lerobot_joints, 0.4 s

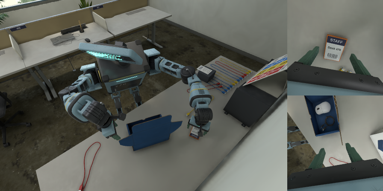R joints 147 22 -88 53 -65 106 -50, 612 -170 261, -4 24 -97, 100 -3 -5, 63. L joints 135 28 -111 51 -75 90 -28, 664 316 42, -7 8 -99, -76 -66 0, 94. Torso joints 327. Base. Camera 992 -138 912, -64 20 -74, 34 94 -4
{"right_j1.pos": 146.5, "right_j2.pos": 22.0, "right_j3.pos": -88.0, "right_j4.pos": 52.6, "right_j5.pos": -64.8, "right_j6.pos": 106.3, "right_j7.pos": -50.1, "right_grip.pos": 57, "left_j1.pos": 134.9, "left_j2.pos": 27.5, "left_j3.pos": -111.4, "left_j4.pos": 51.1, "left_j5.pos": -74.7, "left_j6.pos": 90.4, "left_j7.pos": -28.2, "left_grip.pos": 86, "t1.pos": 327.2, "forward.pos": 0.0, "left.pos": 0.0, "turn_left.pos": 0.0}

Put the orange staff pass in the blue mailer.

{"right_j1.pos": 145.0, "right_j2.pos": 14.4, "right_j3.pos": -89.1, "right_j4.pos": 38.6, "right_j5.pos": -67.4, "right_j6.pos": 106.6, "right_j7.pos": -57.6, "right_grip.pos": 51, "left_j1.pos": 134.9, "left_j2.pos": 27.5, "left_j3.pos": -111.4, "left_j4.pos": 51.1, "left_j5.pos": -74.7, "left_j6.pos": 90.5, "left_j7.pos": -28.2, "left_grip.pos": 86, "t1.pos": 326.9, "forward.pos": -0.1, "left.pos": 0.2, "turn_left.pos": 0.0}
